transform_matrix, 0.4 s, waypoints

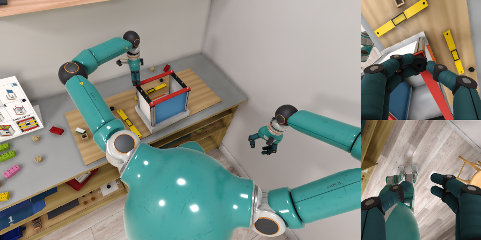R 298 -242 263, 3 1 -100, -6 -100 -1, 31, tips 0 -25 145, 12 23 147, -12 23 147. L 470 418 264, 0 -1 -100, 90 44 -1, 15, tips 0 16 145, 12 -18 146, -12 -15 145. Base. Camera -240 -3 1001, 59 13 -79, 32 -94 8
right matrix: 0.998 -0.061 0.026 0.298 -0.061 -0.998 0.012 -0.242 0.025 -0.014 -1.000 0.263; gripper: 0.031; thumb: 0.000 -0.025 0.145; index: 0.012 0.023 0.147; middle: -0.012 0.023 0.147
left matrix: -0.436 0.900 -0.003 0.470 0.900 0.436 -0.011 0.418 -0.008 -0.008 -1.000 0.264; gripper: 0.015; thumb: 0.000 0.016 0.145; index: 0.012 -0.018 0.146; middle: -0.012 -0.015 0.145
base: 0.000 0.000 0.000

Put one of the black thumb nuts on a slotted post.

right matrix: 0.998 -0.061 0.026 0.298 -0.061 -0.998 0.012 -0.242 0.025 -0.013 -1.000 0.264; gripper: 0.030; thumb: 0.000 -0.024 0.145; index: 0.012 0.023 0.146; middle: -0.012 0.023 0.146
left matrix: 0.462 0.887 -0.007 0.471 0.887 -0.462 -0.005 0.418 -0.007 -0.004 -1.000 0.263; gripper: 0.001; thumb: 0.000 0.000 0.138; index: 0.012 -0.003 0.141; middle: -0.012 -0.004 0.141
